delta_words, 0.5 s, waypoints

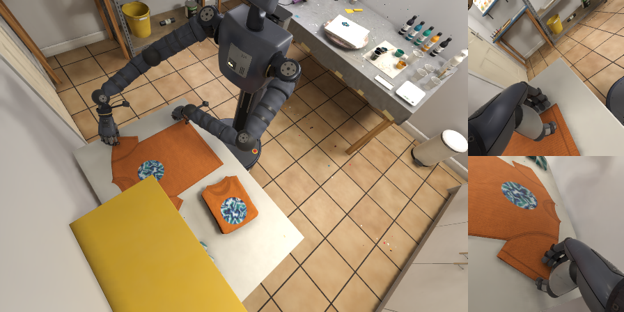R -476 1018 575, 0 100 0, 15 0 -99, 31, tips 15 24 124, 21 70 125, 4 70 125, -12 70 122, -28 73 109. L -151 1017 726, 0 100 0, 63 0 -77, 31, tips 15 -24 125, 21 -70 125, 4 -70 125, -12 -70 122, -28 -72 109. Base. Camera 1040, 12 89 45, 99 -13 0

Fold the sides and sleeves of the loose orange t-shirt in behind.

R down 6 open 1t500500500i500500500m500500500r500500500l500500500 L down 7 tipaway 0 open 1t500500500i500500500m500501500r500500500l500500500 B500500500
